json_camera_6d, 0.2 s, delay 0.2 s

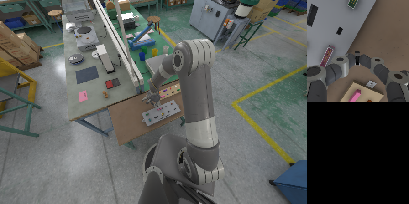R 0 17 932, -4 53 85, -79 -54 30, 4, tips 0 -16 175, 30 99 175, 0 12 178, -30 95 176. Base. Head 20 60. Camera 884, 0 -50 -87
{"arm": {"position": [0.000, 0.017, 0.932], "rotation": [-0.614, 0.659, -0.435, -0.789, -0.537, 0.300], "gripper": 0.004, "thumb": [0.000, -0.016, 0.175], "index": [0.030, 0.099, 0.175], "middle": [0.000, 0.012, 0.178], "ring": [-0.030, 0.095, 0.176]}, "base": [0.000, 0.000, 0.000], "head": [0.351, 1.048]}

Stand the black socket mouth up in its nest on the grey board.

{"arm": {"position": [0.095, 0.028, 0.926], "rotation": [-0.768, 0.514, -0.383, -0.638, -0.665, 0.388], "gripper": 0.000, "thumb": [0.000, -0.009, 0.173], "index": [0.030, 0.099, 0.175], "middle": [0.000, 0.000, 0.173], "ring": [-0.030, 0.094, 0.176]}, "base": [0.000, 0.000, 0.000], "head": [0.350, 1.048]}
